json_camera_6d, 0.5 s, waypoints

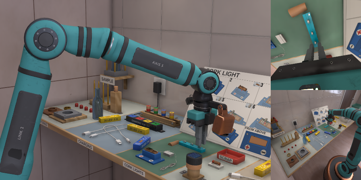R 237 186 1263, -1 98 22, 79 -13 60, 14. Camera 491, 1 -98 -22
{"arm": {"position": [0.237, 0.186, 1.263], "rotation": [-0.616, -0.180, 0.767, 0.788, -0.127, 0.603], "gripper": 0.014}}

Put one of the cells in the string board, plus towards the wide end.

{"arm": {"position": [0.237, 0.195, 1.267], "rotation": [-0.660, -0.172, 0.731, 0.751, -0.136, 0.646], "gripper": 0.014}}
